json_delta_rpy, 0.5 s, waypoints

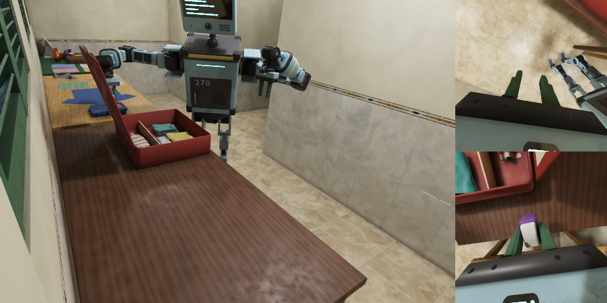R 303 -558 180, 16 12 -98, 62 -79 1, 32. L 407 306 295, 5 -5 -100, -65 -76 0, 36. Base. Camera 1814 135 654, -89 0 -45, -3 100 6

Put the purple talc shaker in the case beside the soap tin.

{"right": {"position": {"x": 6.1, "y": 84.0, "z": 15.6}, "rotation": {"roll": 0.0, "pitch": 0.2, "yaw": -1.0}, "grip": 0.26}, "left": {"position": {"x": 0.0, "y": 0.0, "z": -0.4}}, "base": {"forward": 0.0, "left": 0.1, "turn_left": 0.0}}
